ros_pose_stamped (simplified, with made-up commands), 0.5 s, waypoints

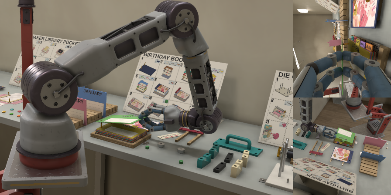R 617 321 87, -78 61 -18, 13 -11 -98, 0, tips 19 -5 146, 18 6 146, -18 6 146, -18 -6 146. Base. Camera 326 -1056 557, 20 94 -27, 98 -19 6
pose: {position: {x: 0.6171, y: 0.3212, z: 0.0865}, orientation: {x: -0.691, y: -0.333, z: 0.283, w: 0.576}}
gripper: {position: 0.0000}
thumb: {thumb_x: 0.0185, thumb_y: -0.0052, thumb_z: 0.1458}
index: {index_x: 0.0184, index_y: 0.0063, index_z: 0.1455}
middle: {middle_x: -0.0184, middle_y: 0.0059, middle_z: 0.1461}
ring: {ring_x: -0.0184, ring_y: -0.0057, ring_z: 0.1456}
base: {forward: 0.0000, left: 0.0000, turn_left: 0.000}

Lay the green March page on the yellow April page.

pose: {position: {x: 0.6167, y: 0.3205, z: 0.0709}, orientation: {x: -0.699, y: -0.335, z: 0.280, w: 0.566}}
gripper: {position: 0.0003}
thumb: {thumb_x: 0.0183, thumb_y: 0.0248, thumb_z: 0.1243}
index: {index_x: 0.0174, index_y: -0.0336, index_z: 0.1127}
middle: {middle_x: -0.0194, middle_y: -0.0361, middle_z: 0.1141}
ring: {ring_x: -0.0194, ring_y: 0.0343, ring_z: 0.1146}
base: {forward: -0.0001, left: 0.0002, turn_left: 0.000}
